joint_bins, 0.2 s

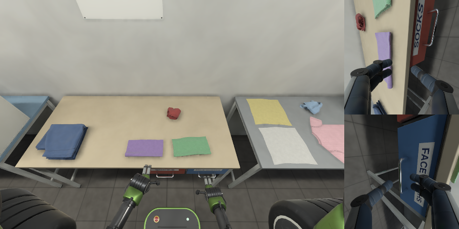R joints -2 -23 79 -7 -51 6, 343 -236 715, 71 -7 -70, 70 7 71, 37, tips 0 -28 146, 12 26 147, -12 26 147. L joints -22 -27 106 -4 -74 21, 372 150 846, 72 -1 -69, -69 6 -72, 40, tips 0 29 146, 12 -28 147, -12 -28 146. Torso joints 762. Base. Head 0 52. Camera 106 0 1762, 62 0 -78, 0 -100 0

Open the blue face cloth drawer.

128 128 127 128 128 128 75 128 128 128 128 128 128 128 128 128 128 128 128 128 128 128 81 128 128 128 128 128 128 128 128 128 128 128 128 128 128 128
